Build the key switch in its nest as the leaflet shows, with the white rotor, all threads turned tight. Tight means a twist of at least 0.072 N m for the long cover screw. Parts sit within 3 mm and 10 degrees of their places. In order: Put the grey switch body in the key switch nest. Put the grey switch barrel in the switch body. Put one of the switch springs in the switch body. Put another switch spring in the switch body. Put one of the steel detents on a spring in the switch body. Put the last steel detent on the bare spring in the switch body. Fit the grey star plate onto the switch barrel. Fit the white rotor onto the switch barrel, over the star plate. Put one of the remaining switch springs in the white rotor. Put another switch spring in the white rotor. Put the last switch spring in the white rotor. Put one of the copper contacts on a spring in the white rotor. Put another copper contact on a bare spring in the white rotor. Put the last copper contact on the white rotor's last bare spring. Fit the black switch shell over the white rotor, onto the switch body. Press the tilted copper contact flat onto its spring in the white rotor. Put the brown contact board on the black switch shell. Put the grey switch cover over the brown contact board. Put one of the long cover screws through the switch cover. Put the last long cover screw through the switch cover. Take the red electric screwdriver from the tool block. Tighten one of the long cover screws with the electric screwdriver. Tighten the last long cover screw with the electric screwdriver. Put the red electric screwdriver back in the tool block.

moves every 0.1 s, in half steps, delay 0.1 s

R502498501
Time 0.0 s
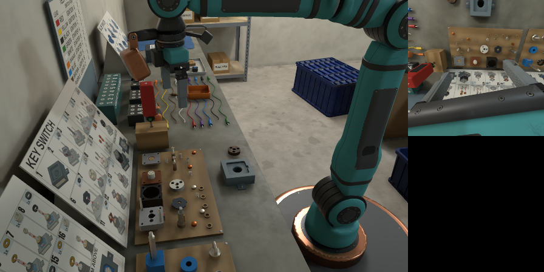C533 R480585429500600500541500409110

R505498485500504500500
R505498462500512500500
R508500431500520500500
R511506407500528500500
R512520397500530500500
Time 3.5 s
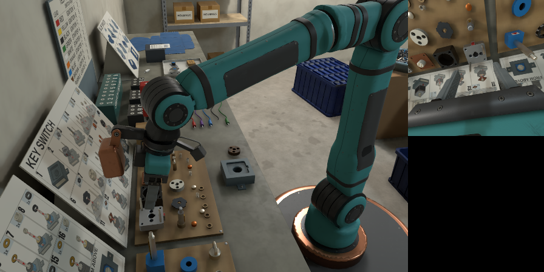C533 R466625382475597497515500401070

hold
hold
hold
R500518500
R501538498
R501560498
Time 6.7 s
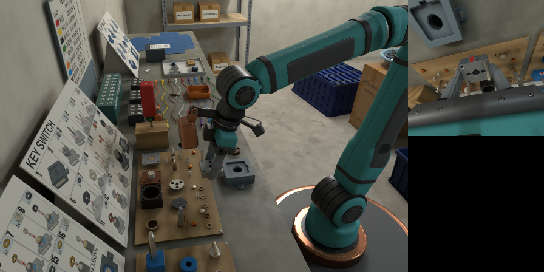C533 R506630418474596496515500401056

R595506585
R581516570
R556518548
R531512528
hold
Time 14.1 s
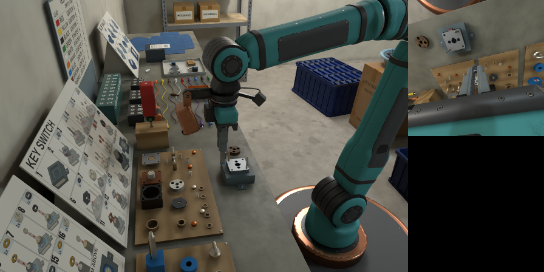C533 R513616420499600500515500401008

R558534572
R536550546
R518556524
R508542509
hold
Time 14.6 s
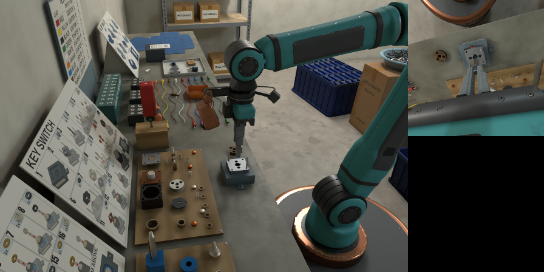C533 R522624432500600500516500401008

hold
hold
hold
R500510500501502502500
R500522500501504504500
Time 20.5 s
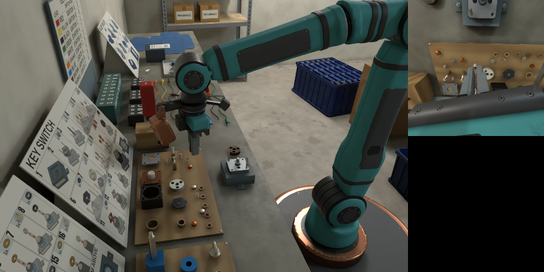C533 R494627429499600500545501411007

R575490493500454500500
R576494492498454499500
R576498492499452498500
R576500492501452498500
R575504493500454500500
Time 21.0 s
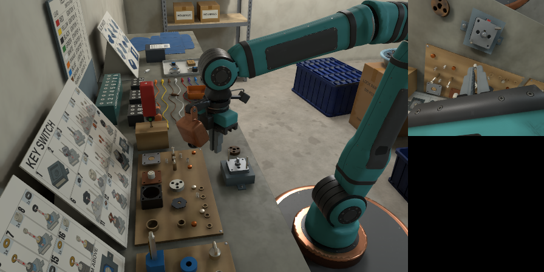C533 R507625428499600500570500428007

R571512494500456500500
R564524494500460500500
R543542496500472500500
R524552497
R509544498
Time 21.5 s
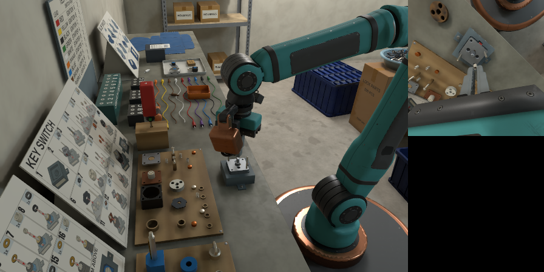C533 R521630426499600500589501453007

hold
hold
hold
hold
R501506502
R503516503
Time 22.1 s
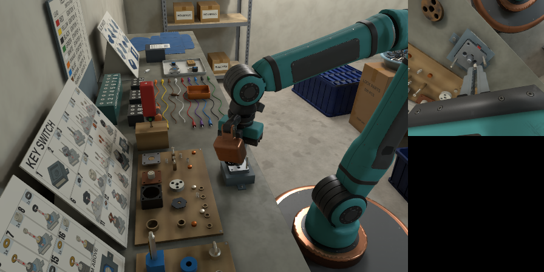C533 R522635426499600500589501454007

R503522503501500498500
R504522501
R502520501
R502520501
R502514501
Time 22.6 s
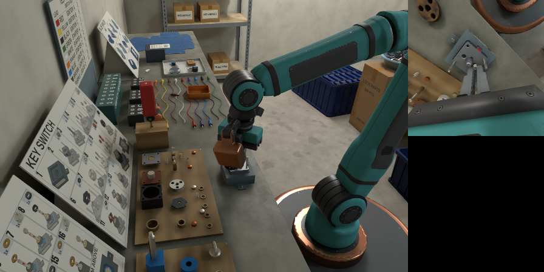C533 R522639426500600500589500454007

R502508501
hold
hold
R502498501500500500510
R502498501500500500507
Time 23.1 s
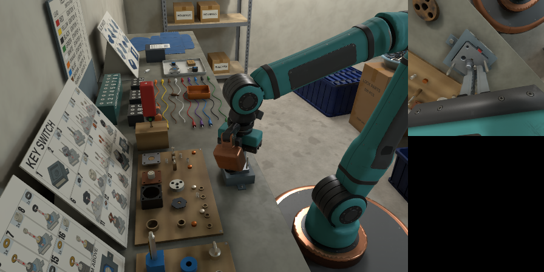C533 R522641426500600500589500454008

hold
hold
R502494501
R500474500
R498450499
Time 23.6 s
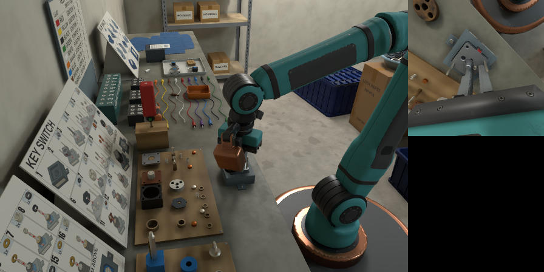C533 R522640426500600500589500454014

R483426488
R462420474
R430438454
R405464440
R393492432
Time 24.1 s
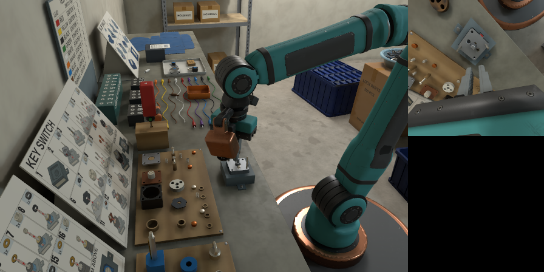C533 R515627422500600501589500454014

R394512430
R408538439
R427558451
R451570468498500501500
R474568484
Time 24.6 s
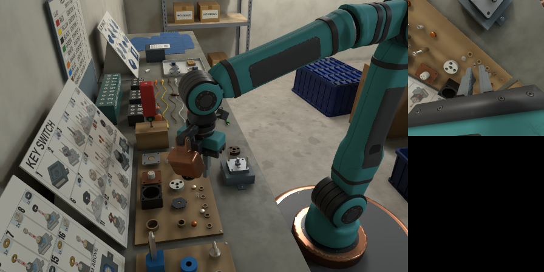C533 R494635408501600501589500454014

R490548493
hold
hold
R502498501
hold
hold
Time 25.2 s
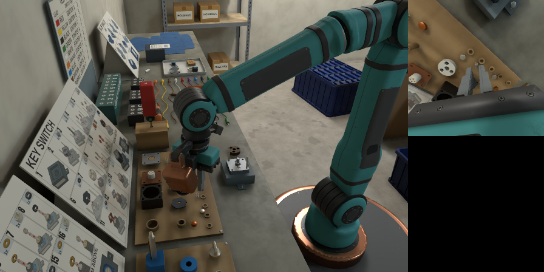C533 R493641408500600500589500454014

R505512506
R510528509
R510536509
R507532506
R503518503
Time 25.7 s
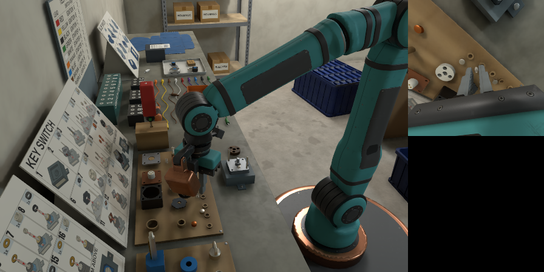C533 R494646409500600500589500454014

R501508502
hold
hold
hold
R502498501502500501486
hold
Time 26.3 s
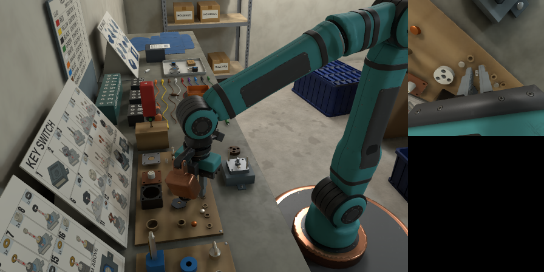C533 R494647409500600500589500454010

hold
hold
R502486501
R502464501
R507434504
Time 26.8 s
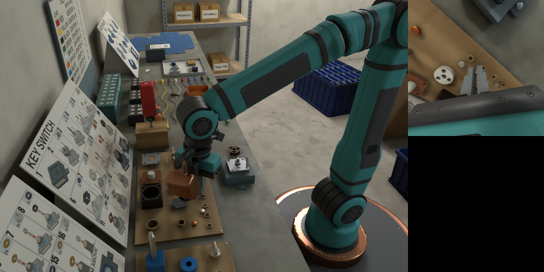C533 R494646409500600501589500454006

R515408513
R531398528
R552406549
R570428567
R584454582
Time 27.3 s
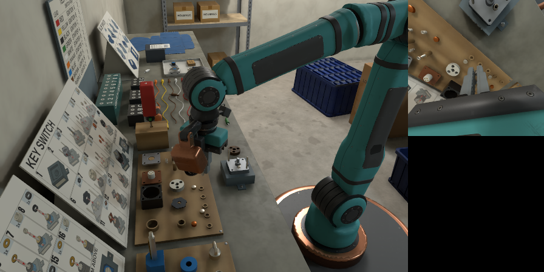C533 R501628415500600500589500454006

R590476588
R592492588
R588506583
R578522574501500498500
R559538555
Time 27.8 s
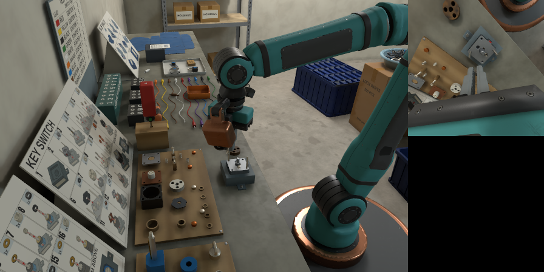C533 R517626431500600500589500454006

R536552534
R514548515
R505532506
hold
hold
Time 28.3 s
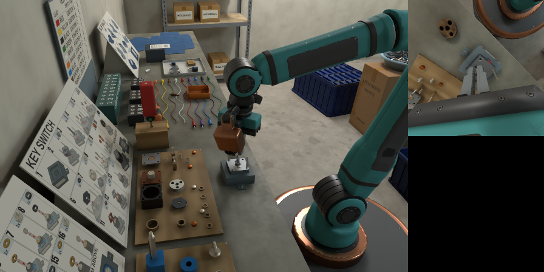C533 R522634437501600500589499454006

R502498501499500502500
hold
hold
R502506501
R500516500500498500500
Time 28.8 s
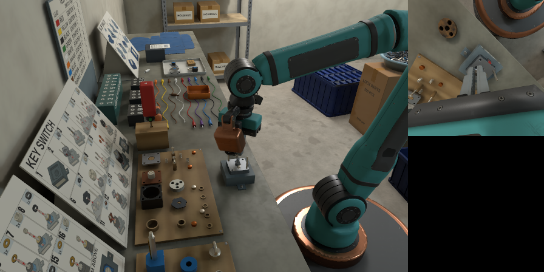C533 R522634437500600500589500454006

R500522500
R502522501
R502520501
R502520501
R502514501
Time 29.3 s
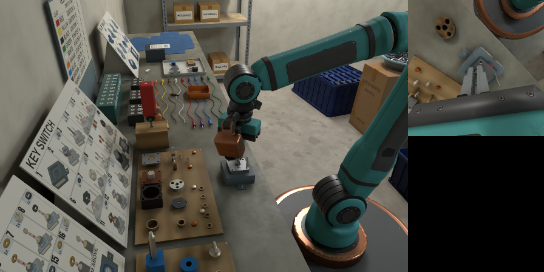C533 R522639437500600500589500455006

hold
R502502501
hold
hold
R502500501498500499510
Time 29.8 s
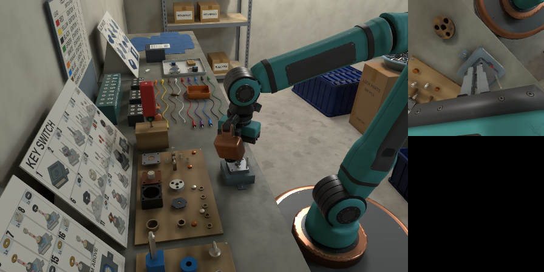C533 R522640437500600500589500455006

R502500501498500499508
hold
hold
R502484501
R502464501
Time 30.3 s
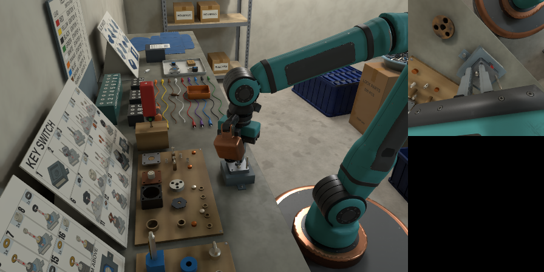C533 R522640437500600499589499455014

R502432501
R500402500
R486400490502510501500
R462420474502522501500
R439454461500536500500
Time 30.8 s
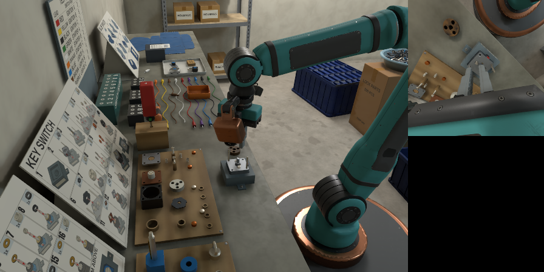C533 R520624435500600500587500451014

R425478452500544500500
R423490450500546500500
R423496450500546500500
R423500450499546502500
R423510450499546502500
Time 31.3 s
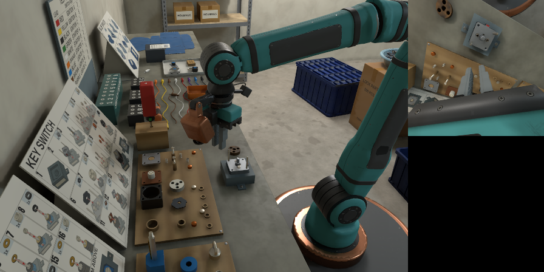C533 R505621425500600500568500426014

R425524450499544502500
R428544453500542500500
R439562461500536500500
R453578469500528500500
R470582481499518502500
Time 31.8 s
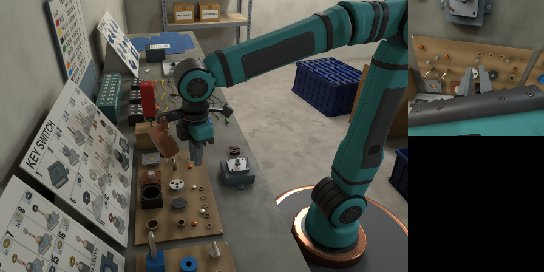C533 R490631416500600501544500410014

R486576490
R495558496
R501532498
hold
hold
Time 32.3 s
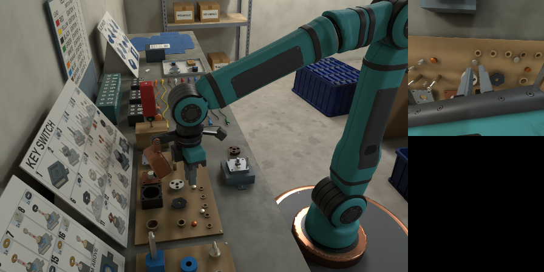C533 R488642415500600500541500409014

R502498501
hold
R502502501500500500503
R501514502
R501530502
R501536502498500499500
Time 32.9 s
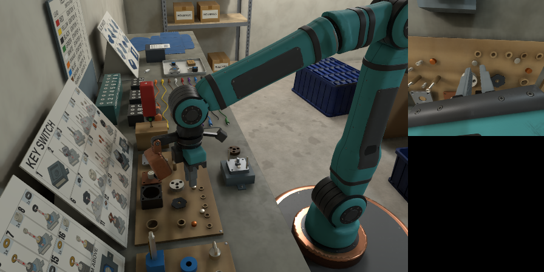C533 R488644415500600500541500409017

R502534501
hold
R502508501
hold
hold
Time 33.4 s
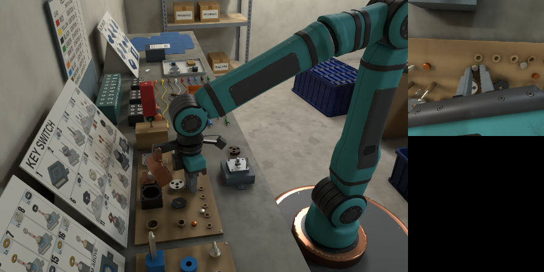C533 R488649415500600499541499409017

R502498501500500500483
hold
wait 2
R502486501
R502464501
R508434502500496500500
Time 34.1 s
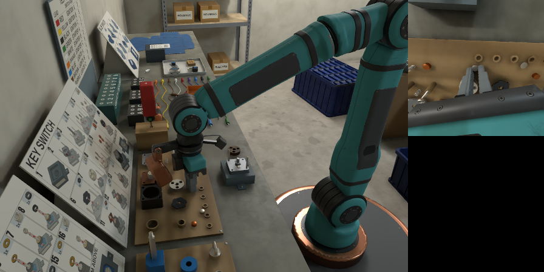C533 R488648415500600499541499409012

R517408505500490500500
R534400510500482500500
R551408518500472500500
R566432522500464500500
R574454524500458500500
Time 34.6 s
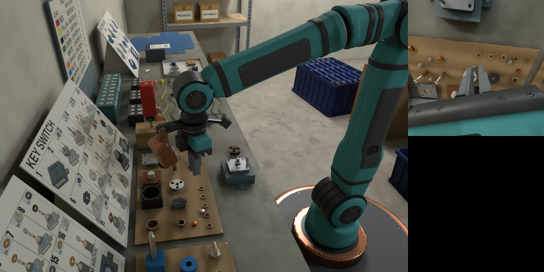C533 R494631417500600499551500414012

R576474525500456500500
R578488526501456498500
R578496526501456498500
R578500526501456498500
R578504526500456500500
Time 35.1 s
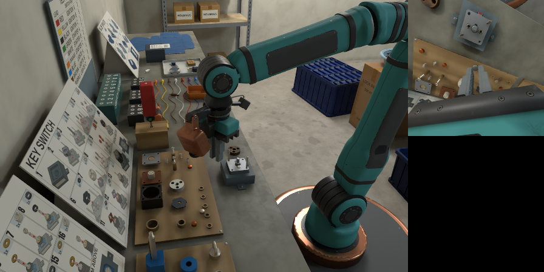C533 R508627422500600500573499431012

R576512525500456500500
R563526519500464500500
R540542512
R519544506500490500500
hold
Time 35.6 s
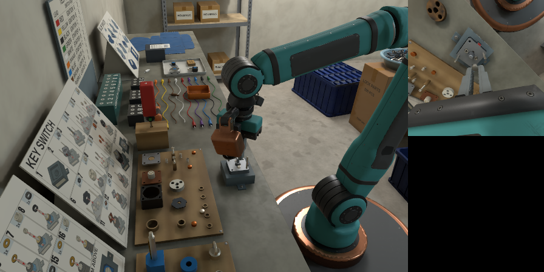C533 R522632426500600500589500454012

hold
hold
hold
R500508500
R499516502
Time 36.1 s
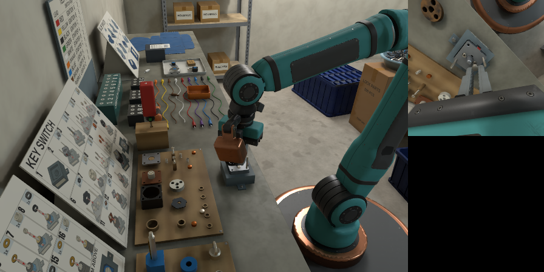C533 R522635426500600500589500455012

R499522502
R501520502
R502518501
R502516501
hold
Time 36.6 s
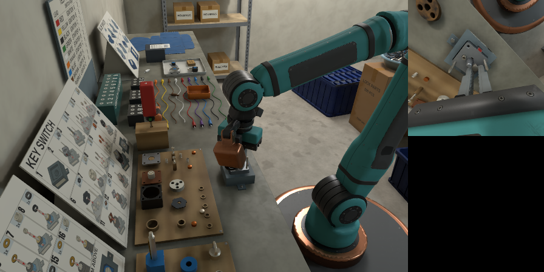C533 R522639426500600500589500455012

R502504501
R502500501
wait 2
R502498501500500500510
R502498501500500500506
hold
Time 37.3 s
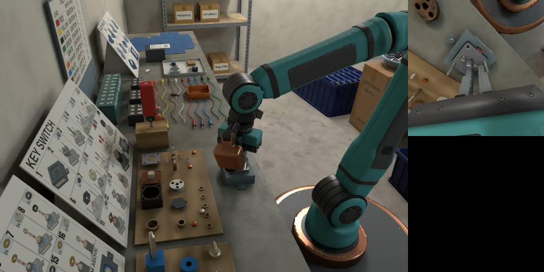C533 R522640426500600500589500455017

hold
R502486501
R502464501
R494440492
R482424476
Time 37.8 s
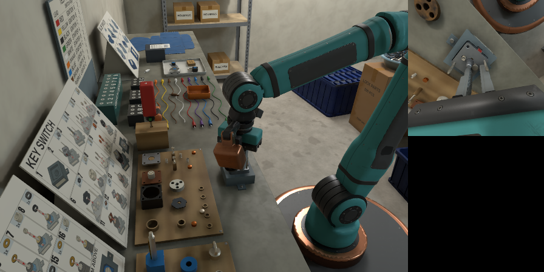C533 R522637426500600500589499455018

R463430451
R443450426
R432474408
R424492400
R424504398
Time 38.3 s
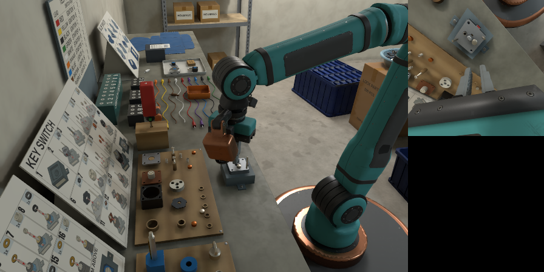C533 R512627414500600500589500455018

R427516403
R436534414499500502500
R446556429
R461568449
R476572468
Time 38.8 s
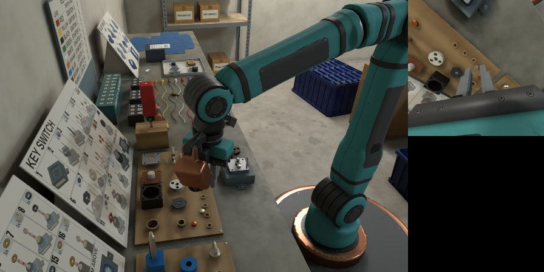C533 R498633396500600501589500455018

R490556484
R497532495
hold
hold
hold
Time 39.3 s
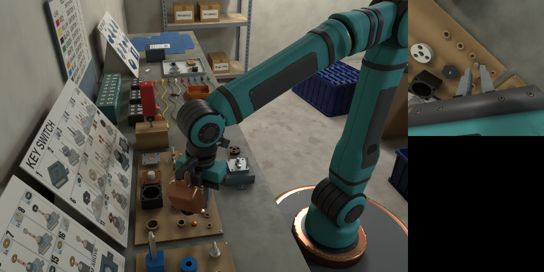C533 R496642393500600500589500455018

hold
R504514507
R507530511
R507538511
R504532507
R503520503
